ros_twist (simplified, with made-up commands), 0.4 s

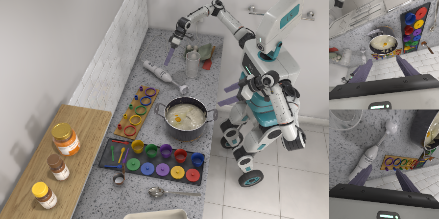R 556 -303 1090, 48 26 -84, 36 81 46, 90. L 403 206 1256, 52 -42 -74, 64 77 1, 90. Base. Camera 924 1051 2320, -16 -61 -77, -97 26 -1

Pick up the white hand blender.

right_twist: {linear: {x: 0.036, y: -0.063, z: -0.072}, angular: {x: -0.05, y: 0.55, z: -0.44}}
right_gripper: {position: 0.090}
left_twist: {linear: {x: 0.000, y: 0.000, z: 0.000}, angular: {x: 0.00, y: 0.00, z: 0.00}}
left_gripper: {position: 0.090}
cmd_vel: {linear: {x: 0.000, y: 0.000}, angular: {z: 0.000}}
